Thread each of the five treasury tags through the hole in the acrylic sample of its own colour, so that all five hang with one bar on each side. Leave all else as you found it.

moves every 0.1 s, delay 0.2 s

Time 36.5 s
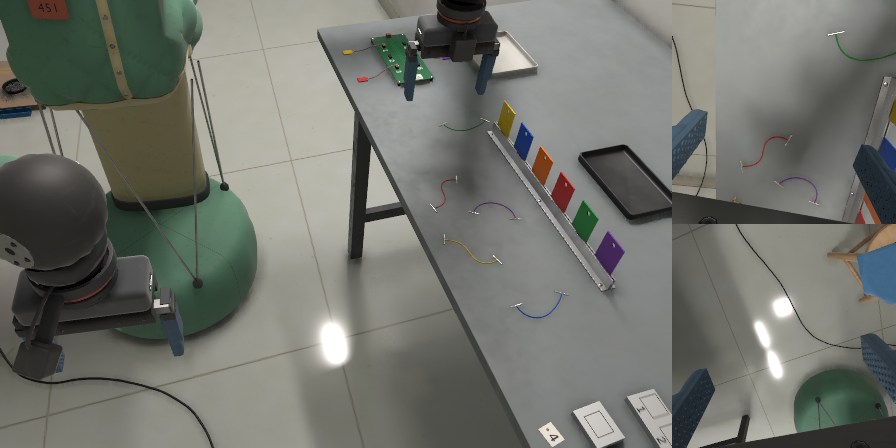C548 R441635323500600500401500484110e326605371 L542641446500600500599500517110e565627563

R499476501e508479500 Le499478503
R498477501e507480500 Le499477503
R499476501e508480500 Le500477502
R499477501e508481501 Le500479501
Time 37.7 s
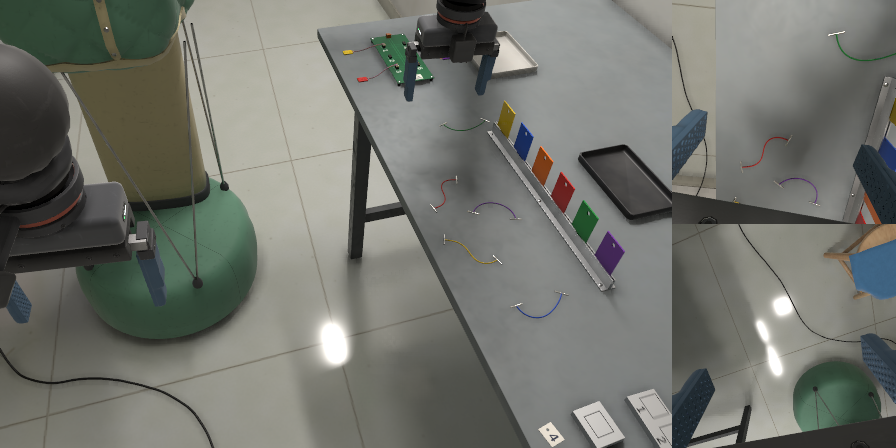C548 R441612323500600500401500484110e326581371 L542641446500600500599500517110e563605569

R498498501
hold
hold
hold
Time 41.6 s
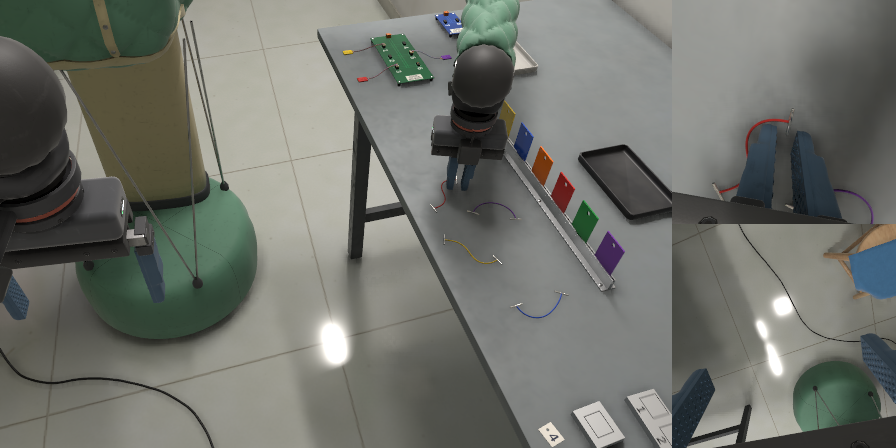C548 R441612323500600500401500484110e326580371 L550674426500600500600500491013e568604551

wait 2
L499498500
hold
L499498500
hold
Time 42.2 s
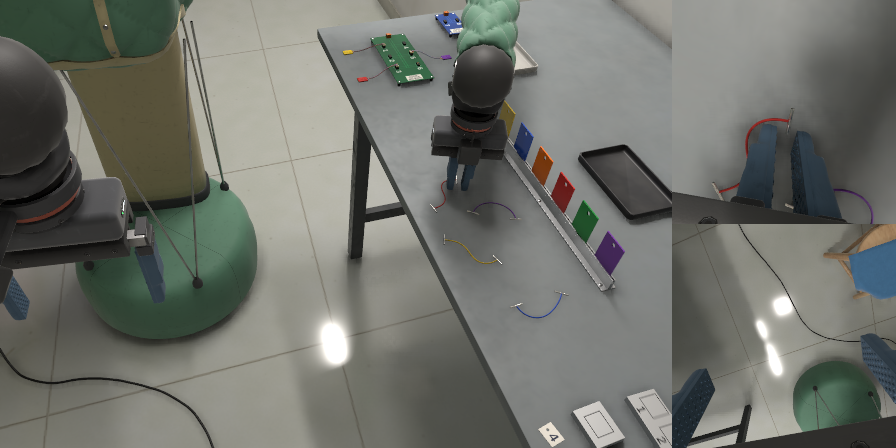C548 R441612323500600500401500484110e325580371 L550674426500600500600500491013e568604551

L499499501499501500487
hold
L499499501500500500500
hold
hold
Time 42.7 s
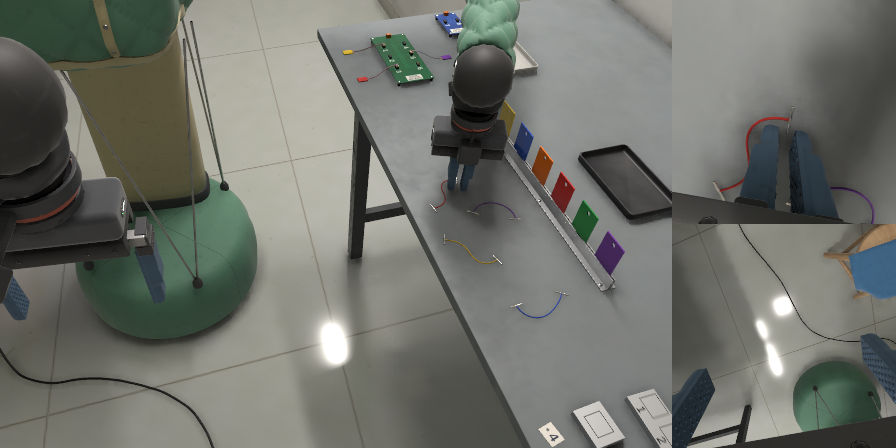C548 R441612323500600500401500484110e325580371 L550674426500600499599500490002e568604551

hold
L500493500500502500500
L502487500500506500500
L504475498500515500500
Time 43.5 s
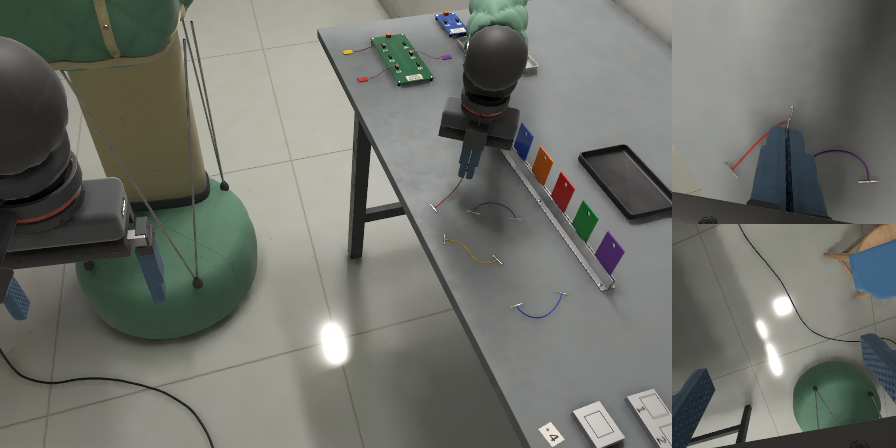C548 R441612323500600500401500484110e325580371 L553663424500600500594500466001e568604551

L531471481500536499500
L536483478500535500500
L538492477500534500500
L534497480499530499500
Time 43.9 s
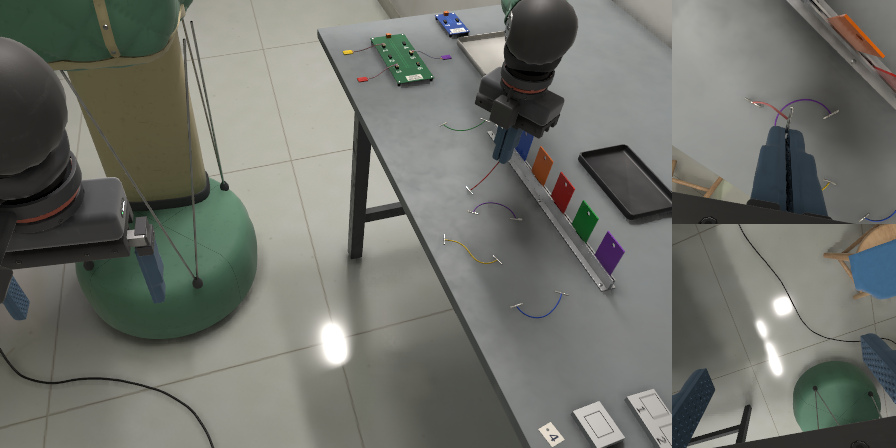C548 R441612323500600500401500484110e325580371 L564650417500600500565500424001e569598545

L527500484499525499500
L516508491500515499500
L508516496500507499500
L502517500
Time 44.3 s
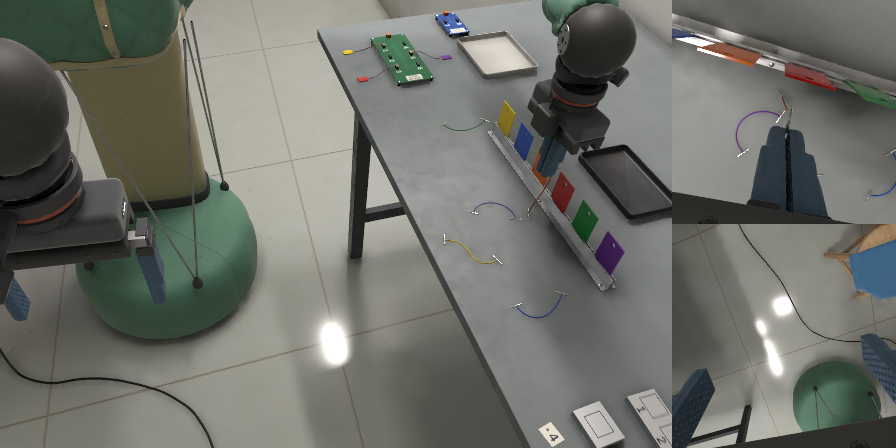C548 R441612323500600500401500484110e325580371 L578649409499600500530500405001e570588537

L500512501
L498506501
hold
hold
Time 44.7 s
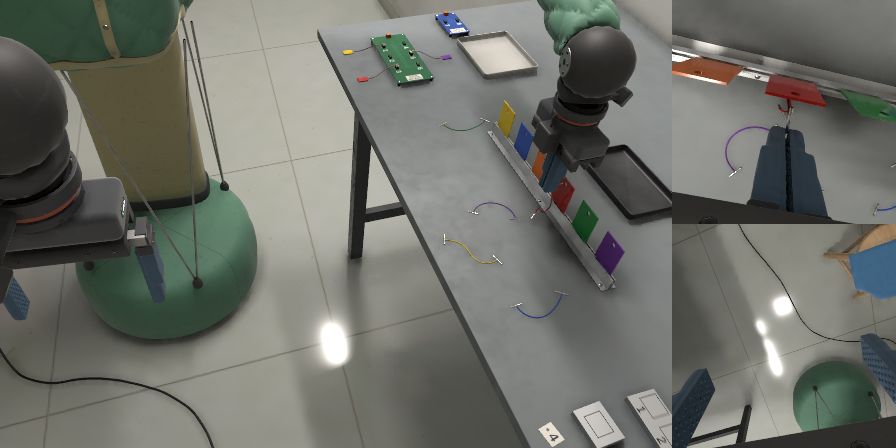C548 R441612323500600500401500484110e325580371 L579656408500600500527500404001e570586535

hold
L500498501500500500508
L502498502
L504497503
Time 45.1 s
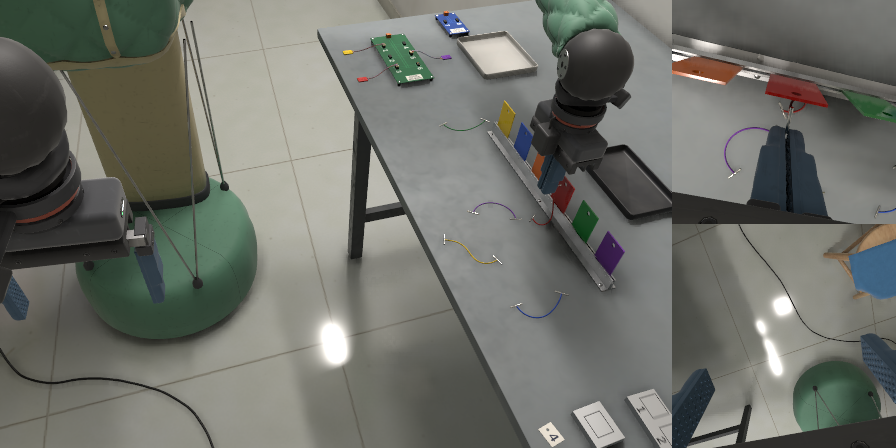C548 R441612323500600500401500484110e325580371 L579657408500600500528500404001e570586535

L504496503
L503495502
L502494502500500500508
L502494502
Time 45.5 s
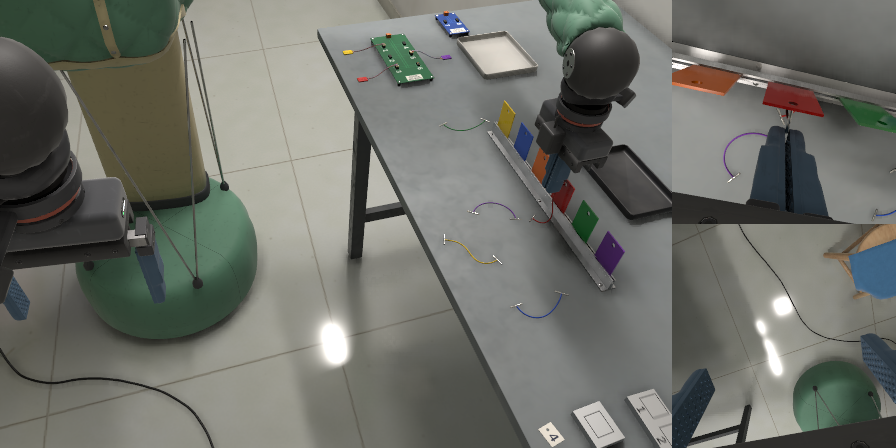C548 R441612323500600500401500484110e325580371 L581656409500600500528500404002e570586535

L503496503
L503498503
L503500503
L503500502
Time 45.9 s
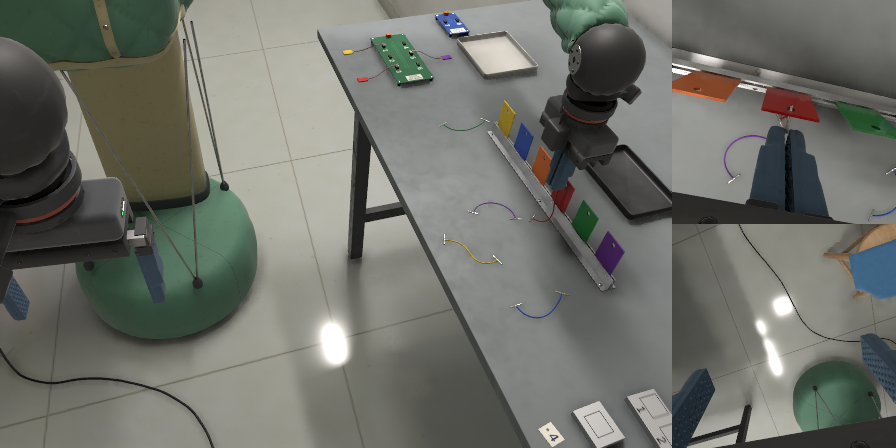C548 R441612323500600500401500484110e325580371 L583655409500600500528500404002e570587536

L503500502
L502500502
hold
hold
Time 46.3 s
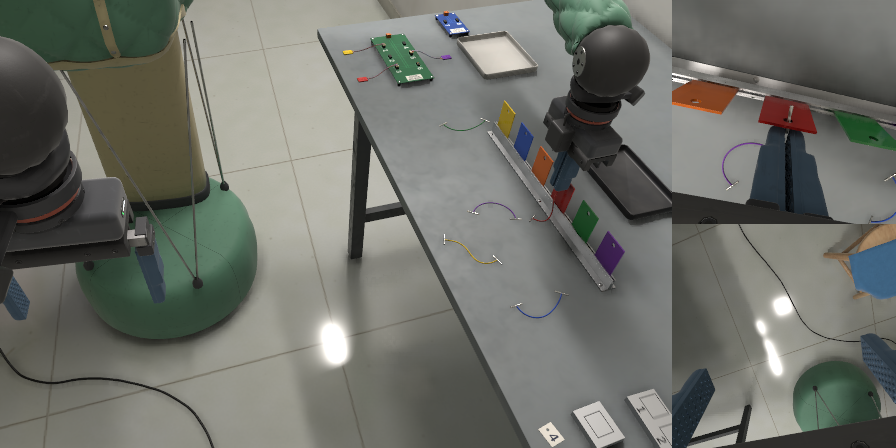C548 R441612323500600500401500484110e325580371 L584656409500600500528500404002e570587536

hold
L499498502500500500516
hold
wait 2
L498494501
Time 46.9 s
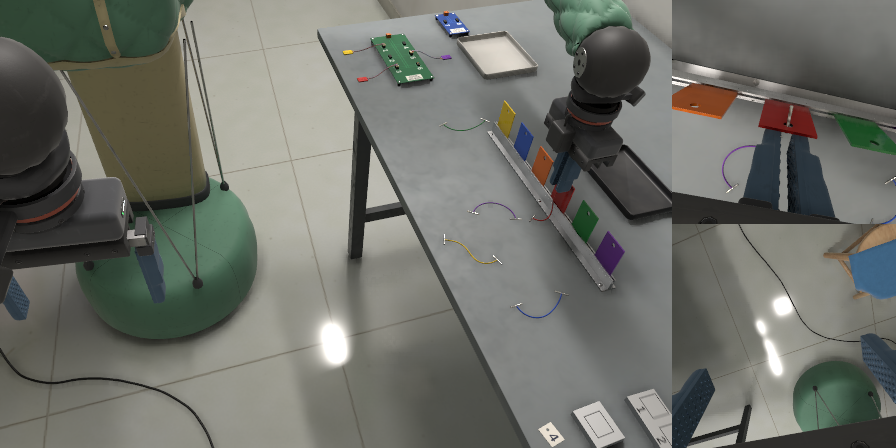C548 R441612323500600500401500484110e325580371 L585657410500600500528500404018e570587536

L497486501
L498479501
L502475502
L508479504
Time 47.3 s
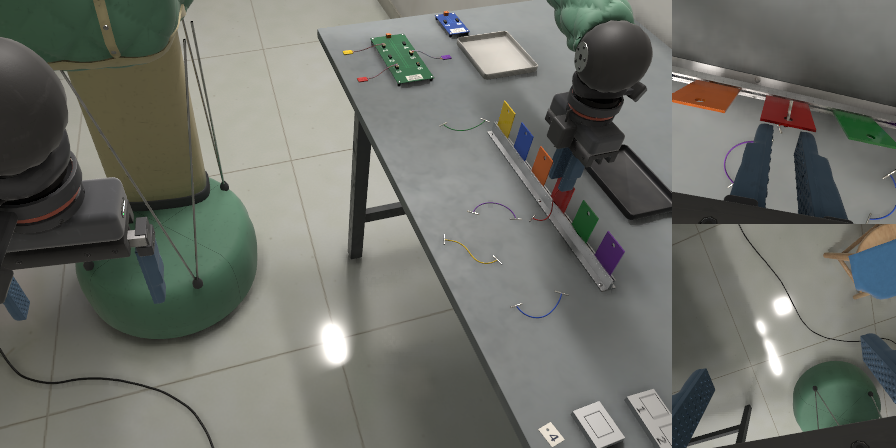C548 R441612323500600500401500484110e325580371 L584653410500600500528500404018e570587536

L517490507
L519505507
L512520505
L502527502
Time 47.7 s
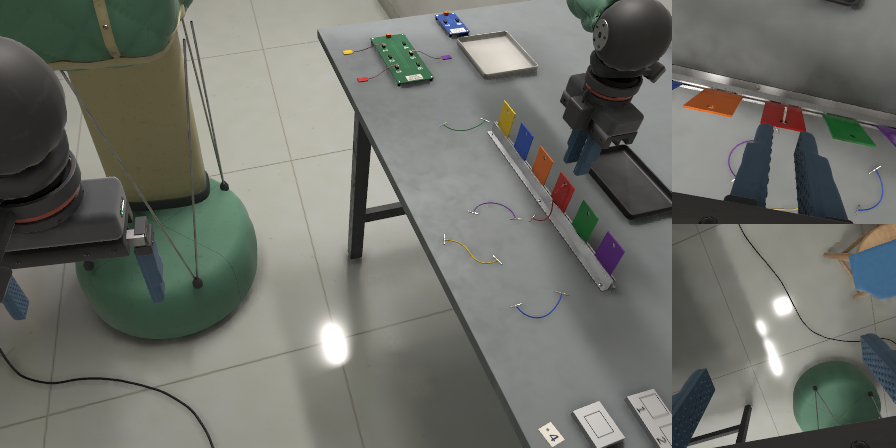C548 R441612323500600500401500484110e325580371 L590649412500600500528500404018e570588537

L496526501
L496517500e502493489
L497507501
L498501502
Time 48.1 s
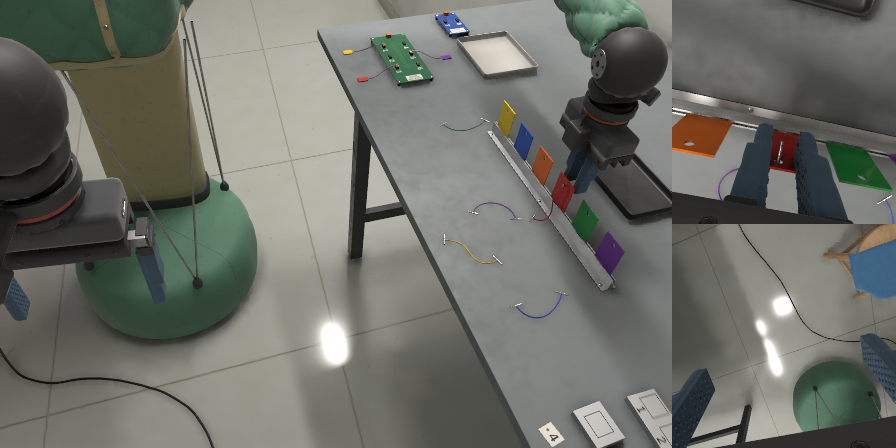C548 R441612323500600500401500484110e325580371 L591659411500600500528500404018e570588537

hold
hold
L499498501500500500482
hold
hold
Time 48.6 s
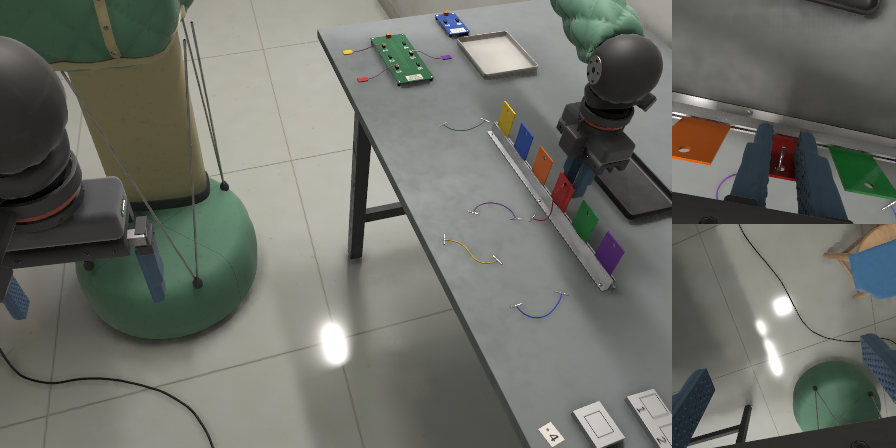C548 R441612323500600500401500484110e325580371 L591660412500600500528500404018e570589537

hold
L499497502
L502497502
L506499503
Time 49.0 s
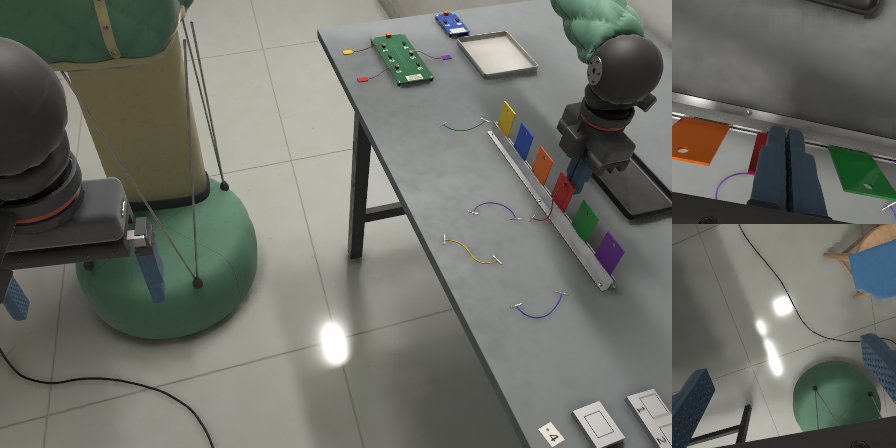C548 R441612323500600500401500484110e325580371 L591660412500600500528500404001e570589537

L511503505
L514506506
L513510505
L510511504
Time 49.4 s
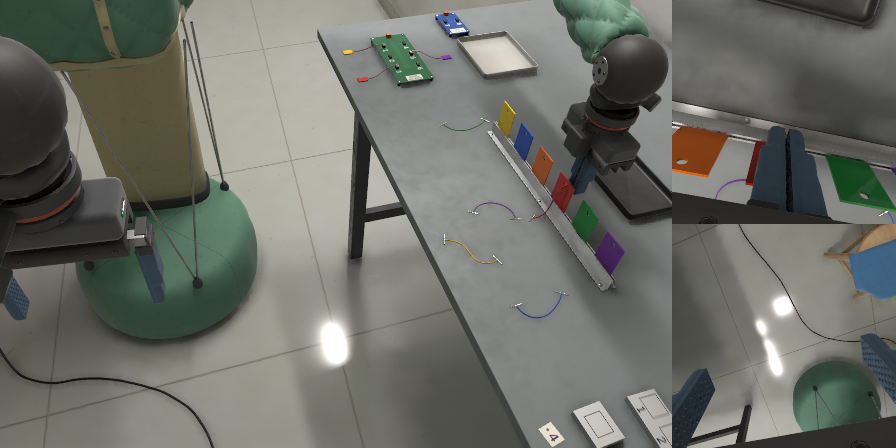C548 R441612323500600500401500484110e325580371 L594661412500600500528500404001e570589537

L506508504
L503503503
hold
hold
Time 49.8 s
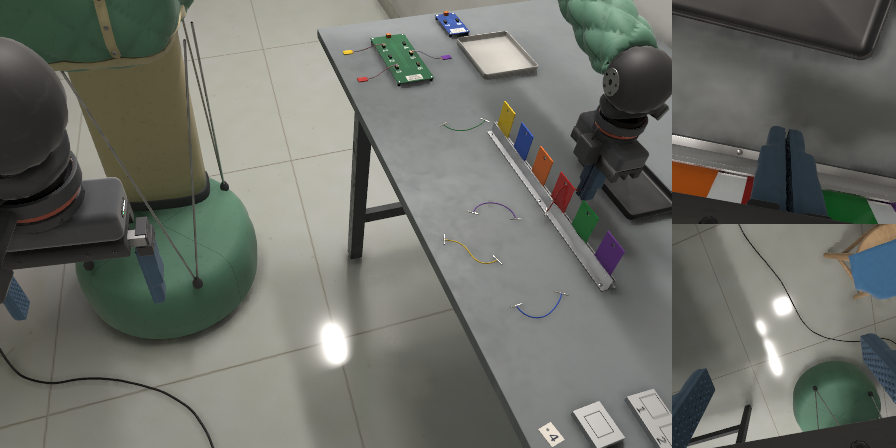C548 R441612323500600500401500484110e325580371 L599666414500600500528500404001e570589537

hold
hold
hold
L499498501500500500512
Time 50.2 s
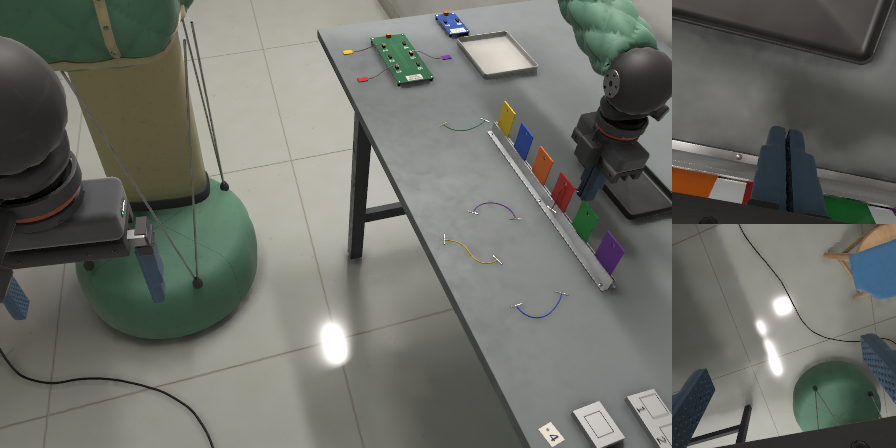C548 R441612323500600500401500484110e325580371 L599666414500600500528500404001e570589537

hold
hold
L498498502
hold
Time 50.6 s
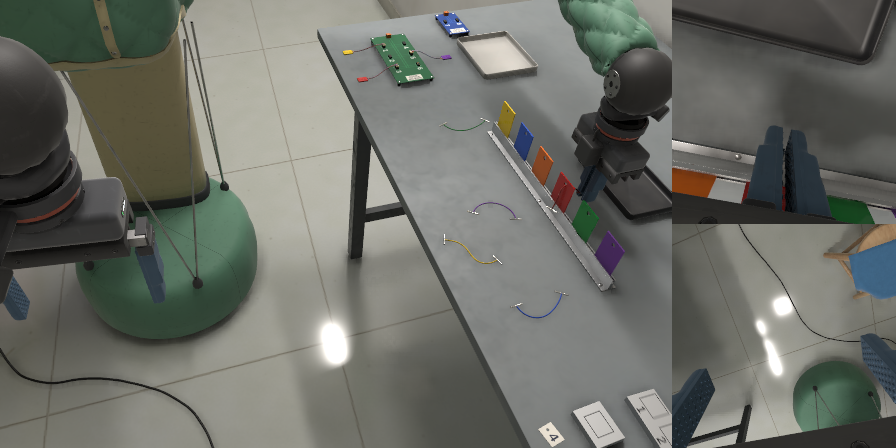C548 R441612323500600500401500484110e325580371 L599666414500600500528500404014e570589536

L498493501499501500500
L498486501499502500500
L494473501500504500500
L489462499500506500500
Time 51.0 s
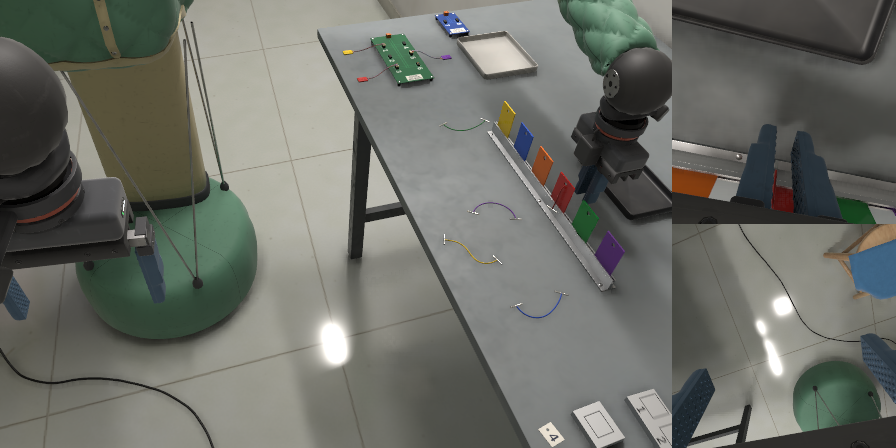C548 R441612323500600500401500484110e325580371 L599665414500600499527500404013e570590537

L480459497500508500500
L471465496500508500500
L461478494500508500500
L454495493501508500500
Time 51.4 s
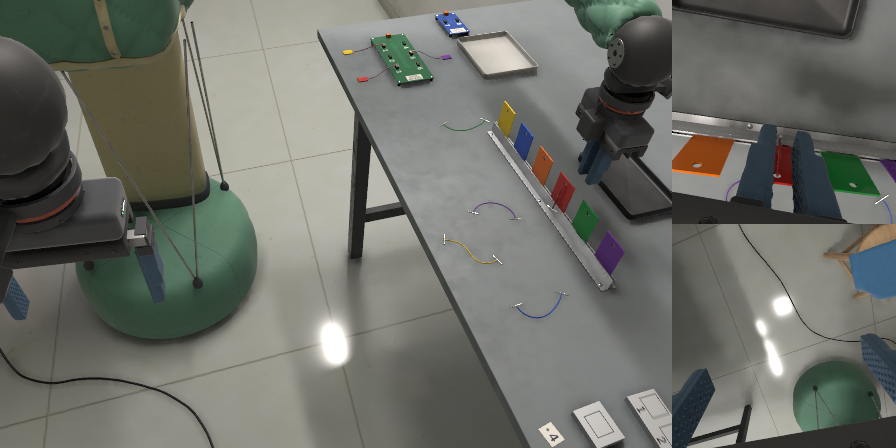C548 R441612323500600500401500484110e325580371 L593651413500600499518499402013e570590538

L455514493501507500500
L458528493500508500500
L468536495500507501500
L478538498500506501500e501489481
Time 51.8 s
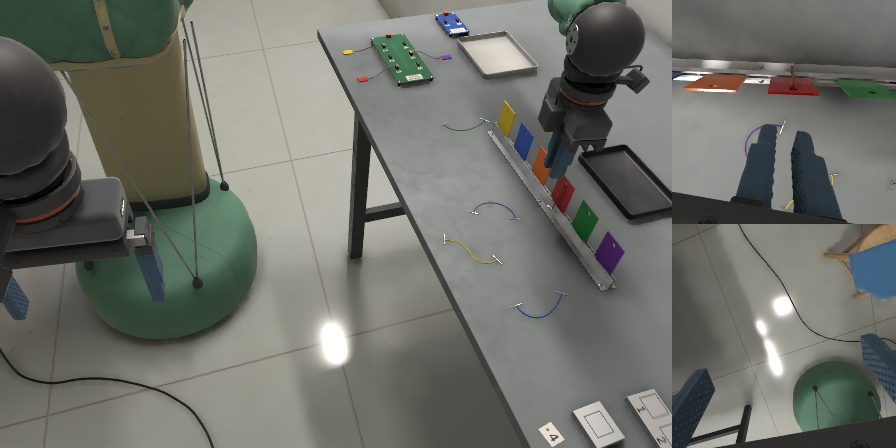C548 R441612323500600500401500484110e325580371 L578650410501600500508500400013e570588537

L487531499500505501500e501492483
L492521500499503500500e500492486
L496508500e500491488
L498501502e500494490
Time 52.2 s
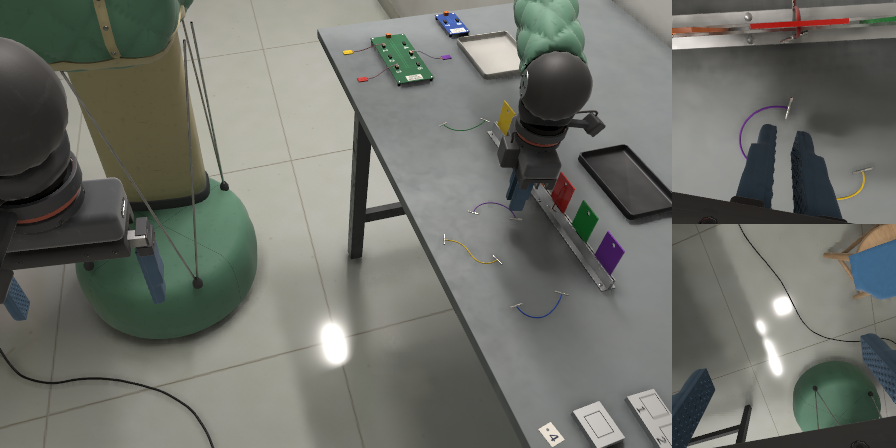C548 R441612323500600500401500484110e325580371 L568666408500600501499501400013e570586533

Le500494490
hold
hold
L499501501
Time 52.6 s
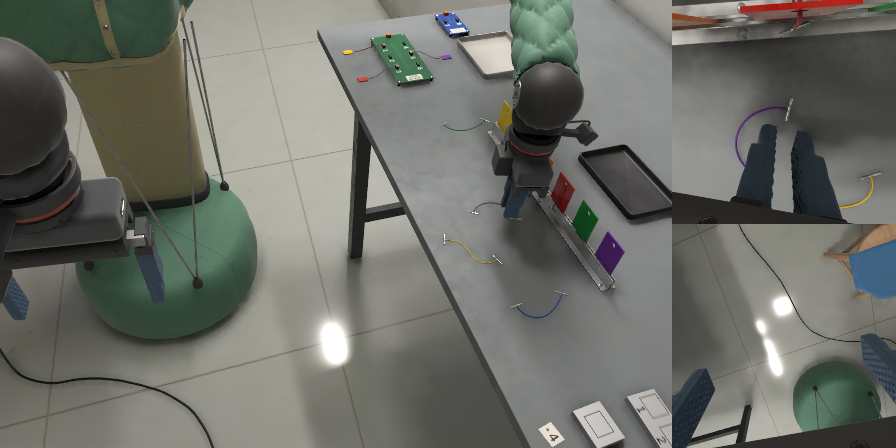C548 R441612323500600500401500484110e325580371 L567669408500600500498500400013e570586532

L499507501
L499510501
L499509501
L499506501e500488486
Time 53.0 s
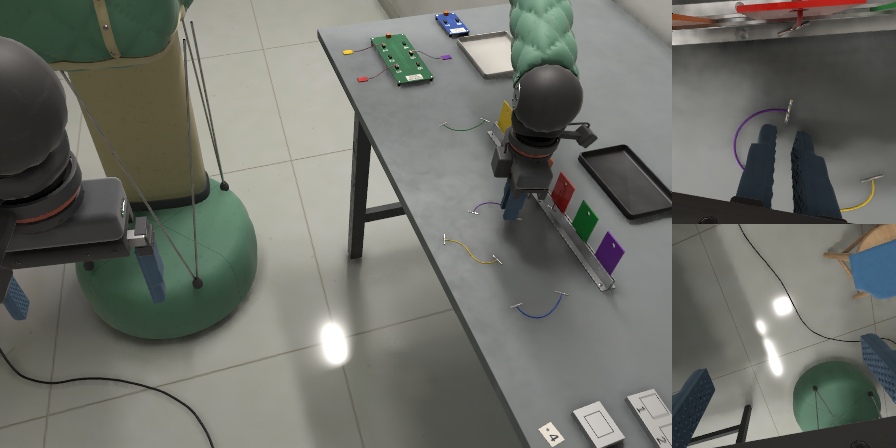C548 R441612323500600500401500484110e325580371 L567670407500600499498499400013e570585532

Le500488487
hold
hold
L499498502500501500487
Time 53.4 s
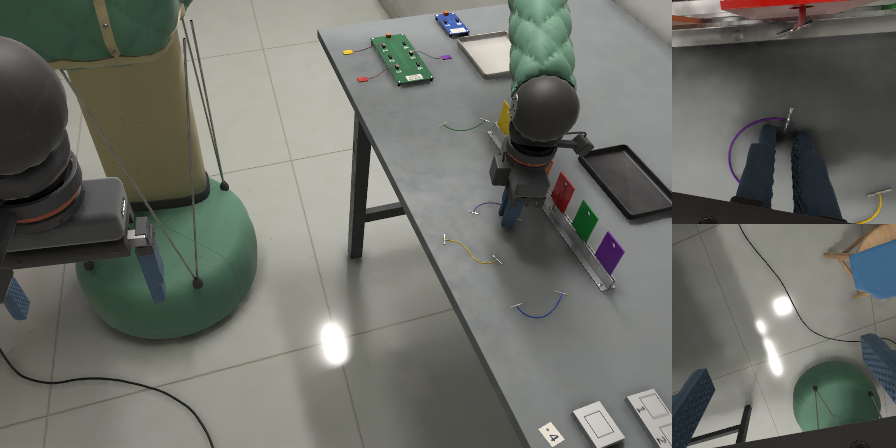C548 R441612323500600500401500484110e325580371 L568673407500600500498500400013e571584531

hold
L499499501500500500500
hold
hold
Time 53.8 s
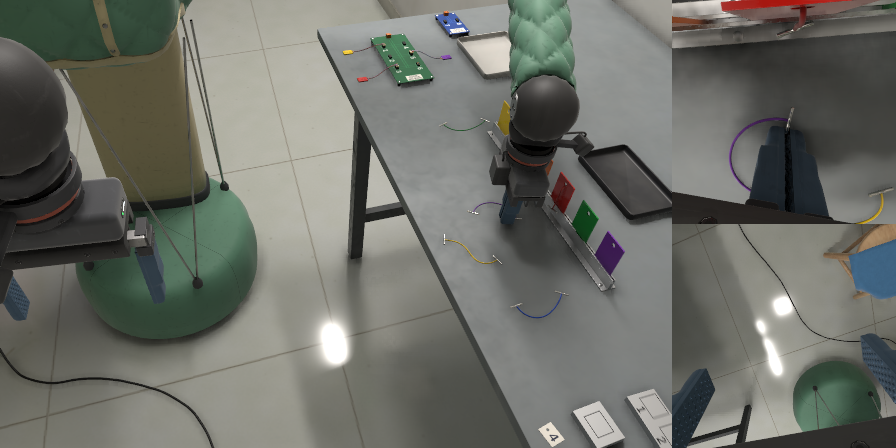C548 R441612323500600500401500484110e325580371 L568674408500600500498500400001e571584531

hold
L499491500500499500500
L501482498500498500500
L504468494500495500500
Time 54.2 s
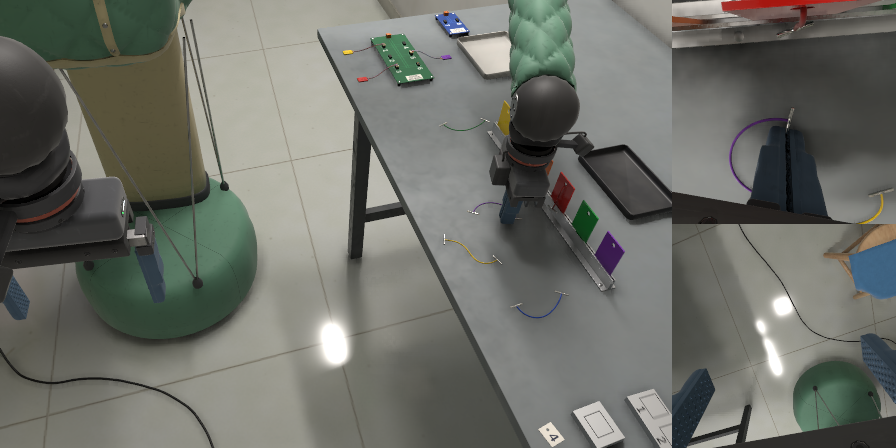C548 R441612323500600500401500484110e325580371 L568674408500600500498500400001e571584530

L507457489500493500500
L513452481500491500500
L519455472500490500500
L524468464500490500500
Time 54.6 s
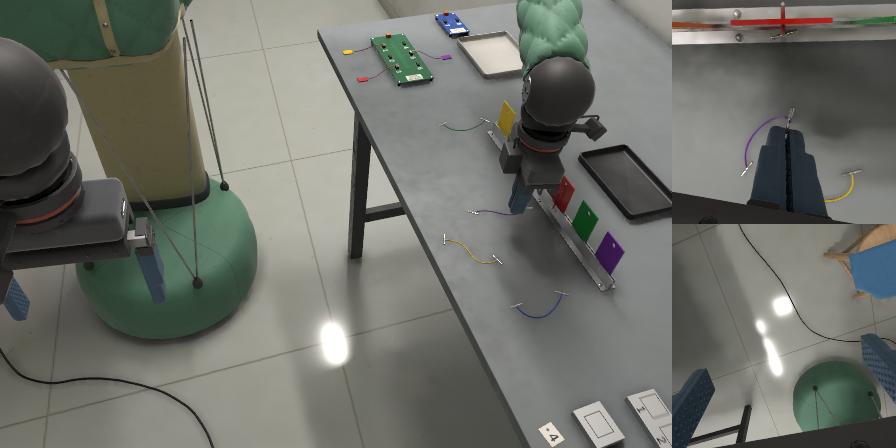C548 R441612323500600500401500484110e325580371 L569663405500600500504500400001e570582530

L528481458500490500500
L529491458500490499500
L526496461500491499500
L518505474499494499500
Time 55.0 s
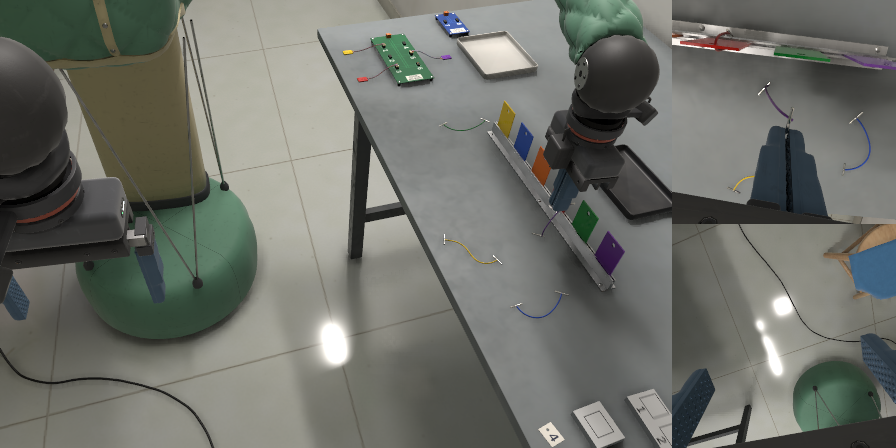C548 R441612323500600500401500484110e325580371 L580650390499600500519500402001e569568515

L509513486
L504517497e493497474
R499498502 L500514501500500500500e493495478
L499507502
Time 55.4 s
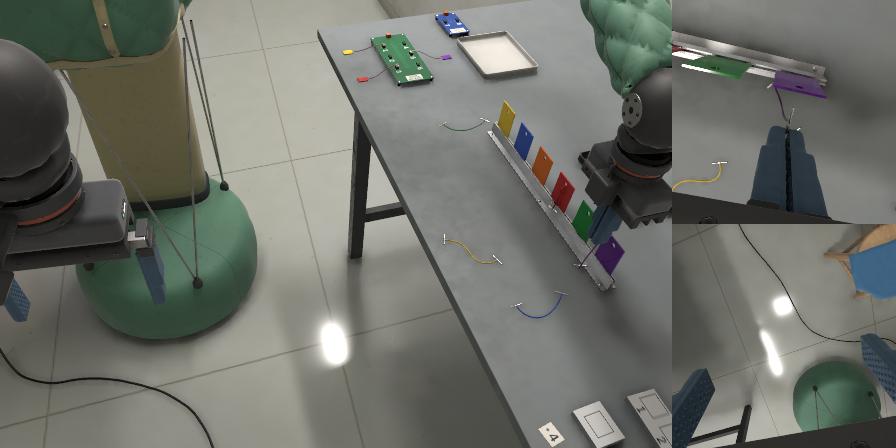C548 R441612323500600500401500484110e325580371 L588652378500600500528500404001e565562500

R499498501 L499501501
hold
hold
hold
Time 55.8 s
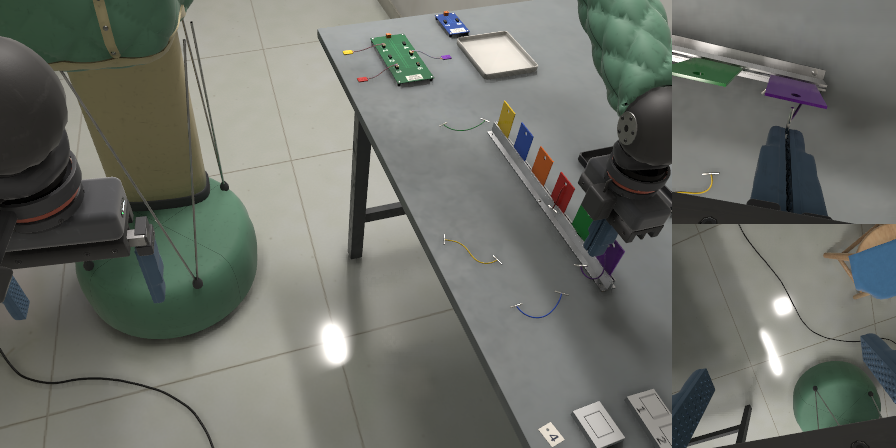C548 R441612323500600500401500484110e325580371 L588657377500600500528500404001e564561497

hold
hold
L499497502
hold
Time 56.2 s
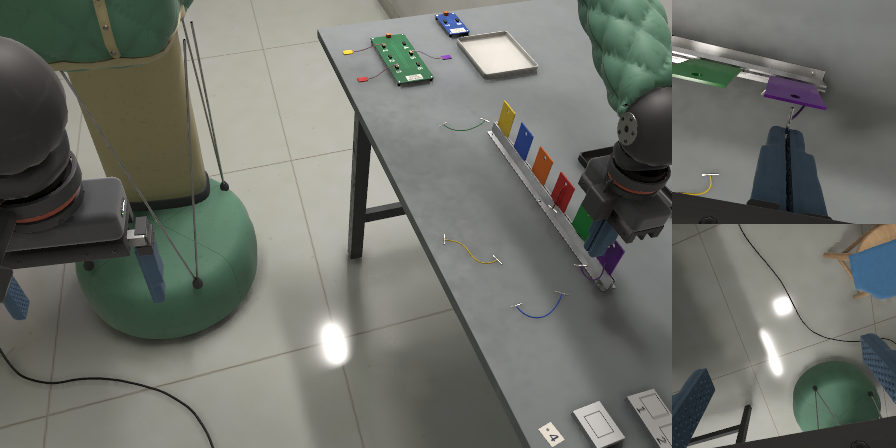C548 R441612323500600500401500484110e325580371 L588657377500600500528500404001e564561497

hold
hold
L499498502500500500508
L501498502
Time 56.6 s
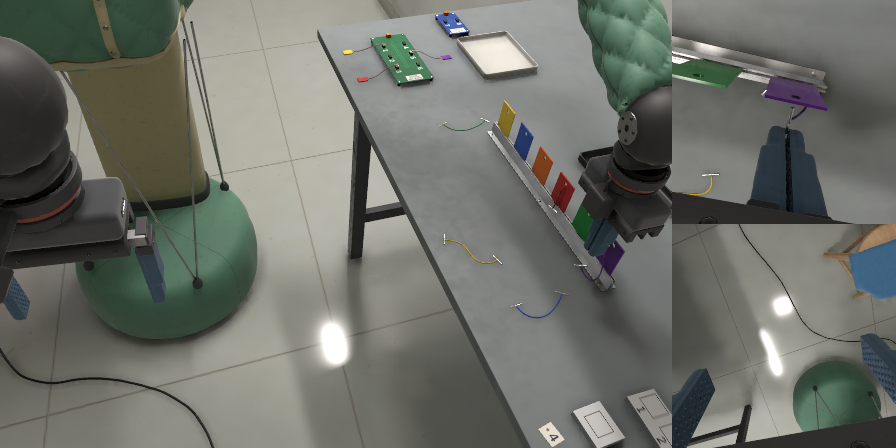C548 R441612323500600500401500484110e325580371 L588657378500600500528500404001e564561497

L503497503
L504496503
L503495503
L502494502500500499508
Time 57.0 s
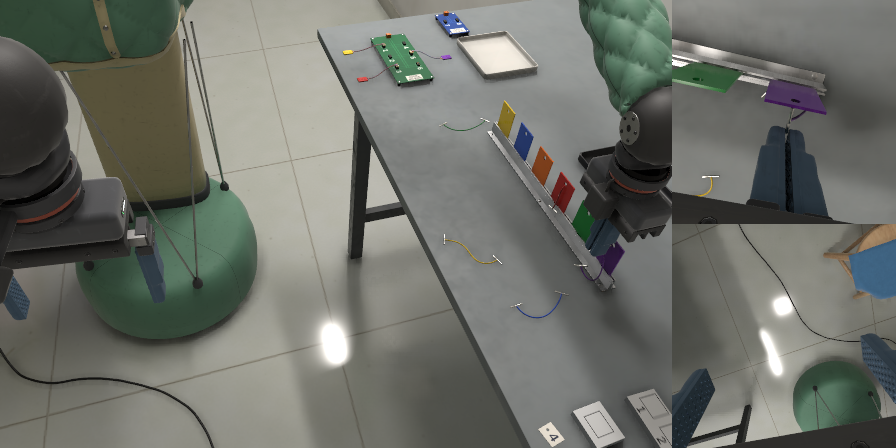C548 R441612323500600500401500484110e325580371 L589657378499600500527500404002e564561497

L502494502
L502495502
L503497503
L503499503
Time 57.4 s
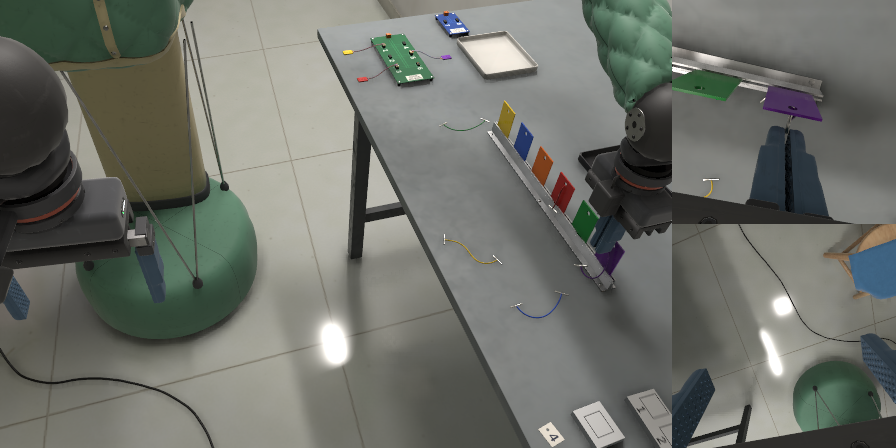C548 R441612323500600500401500484110e325580371 L591655378500600500527500404002e565561498

L504500503
L503500502
L502500502
L501499502
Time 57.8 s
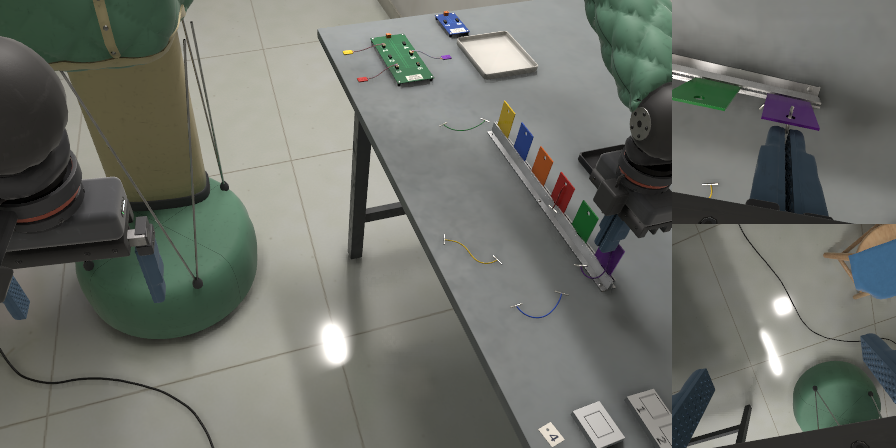C548 R441612323500600500401500484110e325580371 L593656379500600500527500404002e565561498

hold
hold
hold
L499497502500500500516
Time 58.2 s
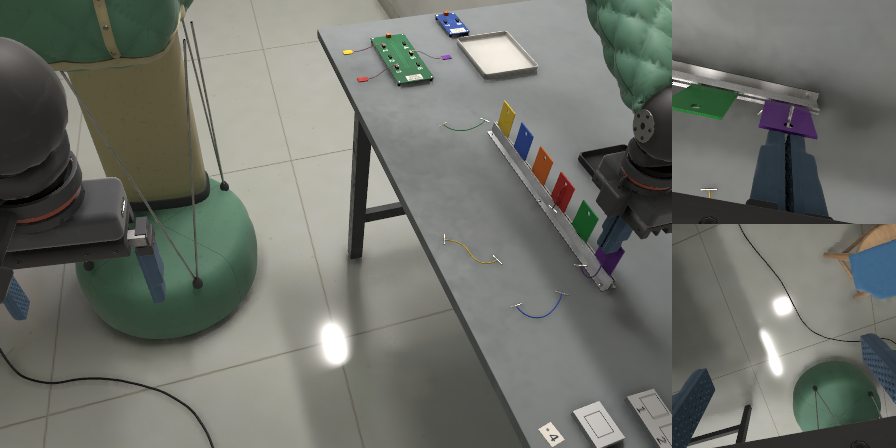C548 R441612323500600500401500484110e325580371 L594656379500600500527500404002e565561498

hold
hold
hold
L498495501
L497487501
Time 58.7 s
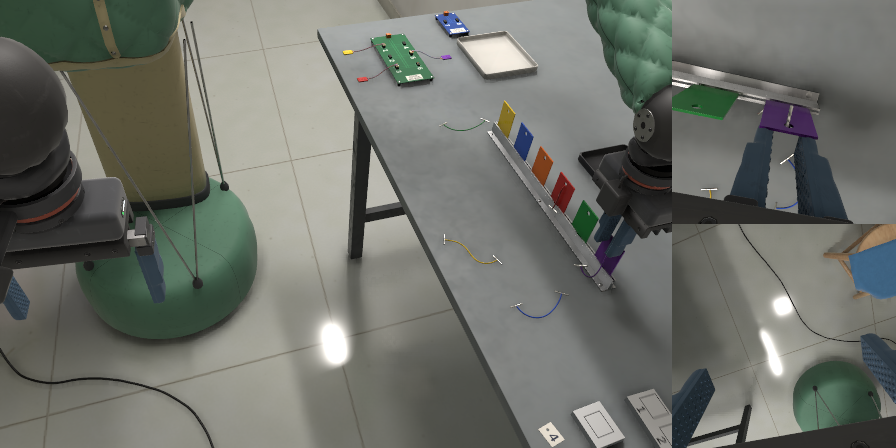C548 R441612323500600500401500484110e325580371 L594656379500600500527500404018e565561498

L498479501
L502474502
L508477504
L517489507
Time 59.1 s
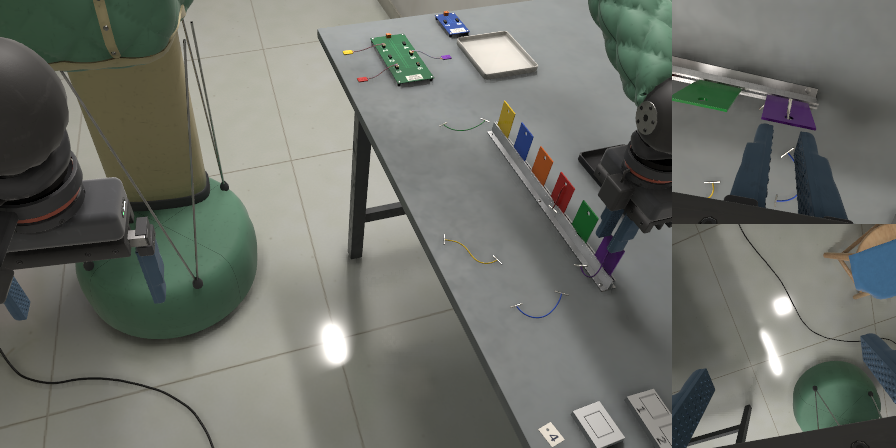C548 R441612323500600500401500484110e325580371 L593651379500600500527500404018e565560500

L520504508
L511521505
L502527502
L497526501
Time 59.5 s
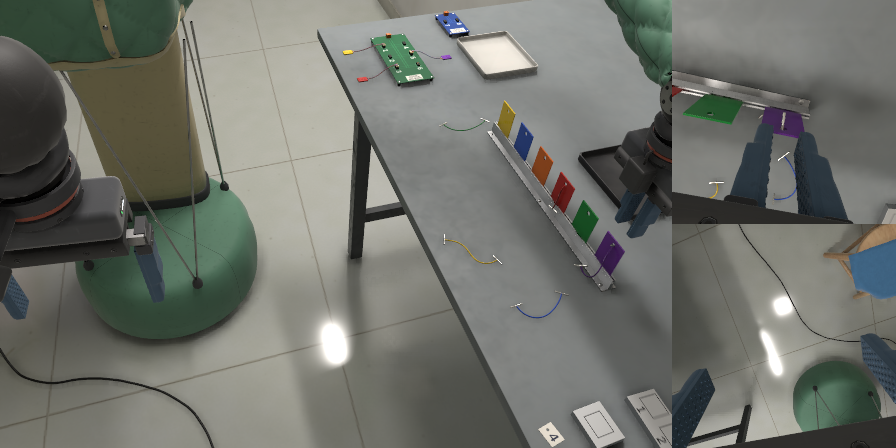C548 R441612323500600500401500484110e325580371 L599649381500600500527500404018e565560500

R498498501 L497516501
L497506502
hold
hold
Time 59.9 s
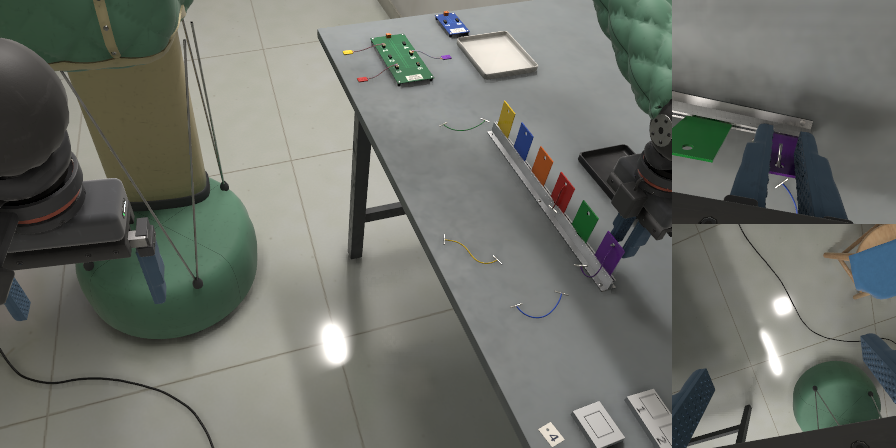C548 R441612323500600500401500484110e325580371 L600660381500600500527500404018e565563498

L499498501
L499498501500500500482
hold
hold
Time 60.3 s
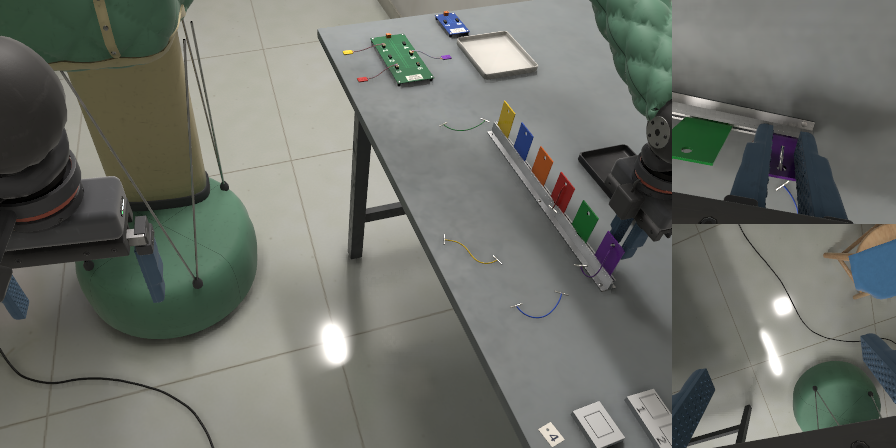C548 R441612323500600500401500484110e325580371 L600660381500600500527500404018e565563498

hold
L500497502
L502498502
L506500503
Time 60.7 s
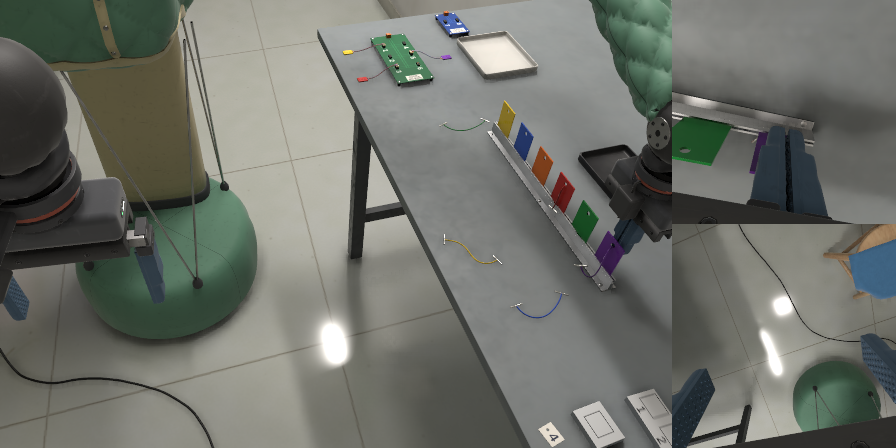C548 R441612323500600500401500484110e325580371 L600660381500600500527500404002e565563498

L511502505e496500483
L514506506e495499482
L513509505e495501480
L510510504
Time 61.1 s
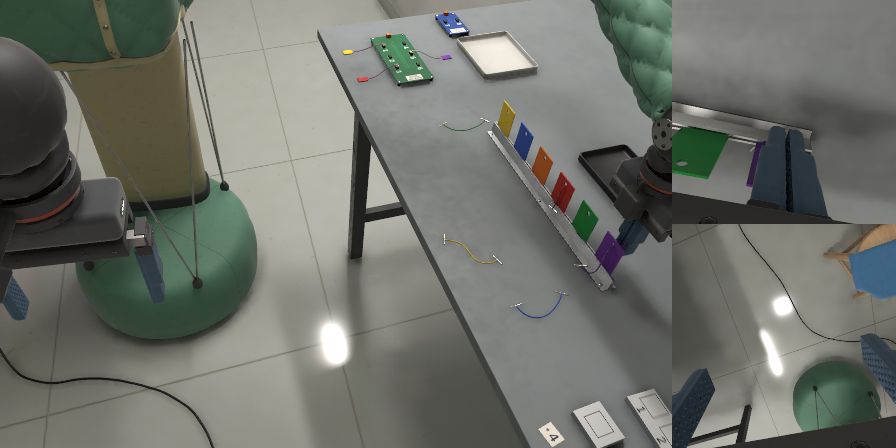C548 R441612323500600500401500484110e325580371 L604662382500600500528500404001e565563497

L506507503
L503504503
hold
L500497502
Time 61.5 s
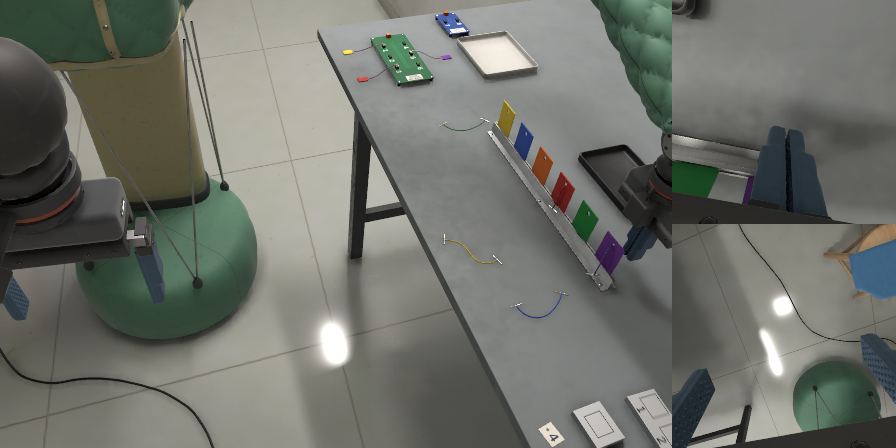C548 R441612323500600500401500484110e325580371 L607666383500600500527500404001e564563495

hold
hold
hold
hold
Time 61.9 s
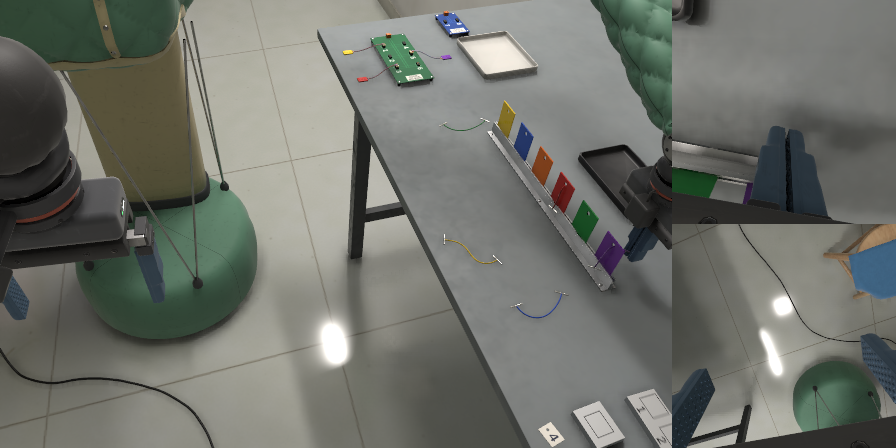C548 R441612323500600500401500484110e325580371 L608666383500600500527500404001e565564495

hold
hold
hold
hold
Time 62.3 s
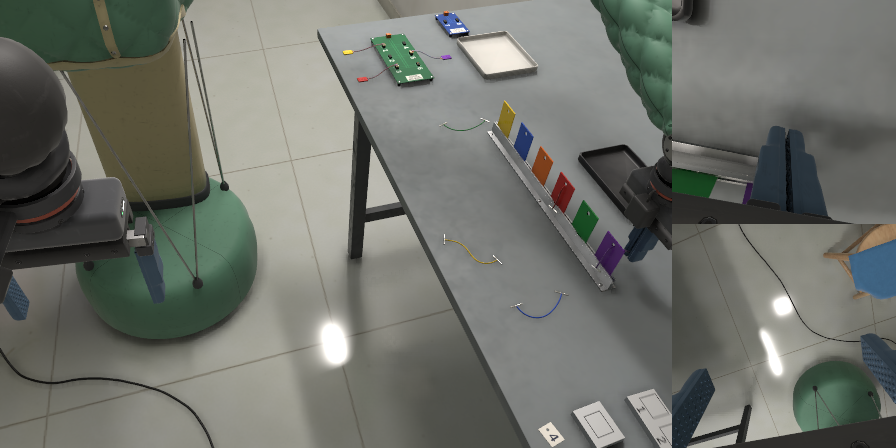C548 R441612323500600500401500484110e325580371 L608666383500600500527500404001e565564495

hold
hold
L499498502500500500512
hold
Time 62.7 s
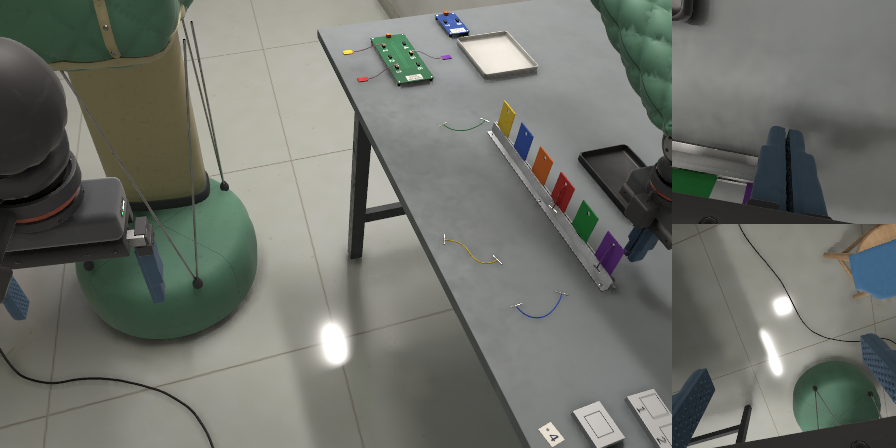C548 R441612323500600500401500484110e325580371 L608666383500600500527500404001e565564495

hold
hold
L498496501
L498492501500501500500
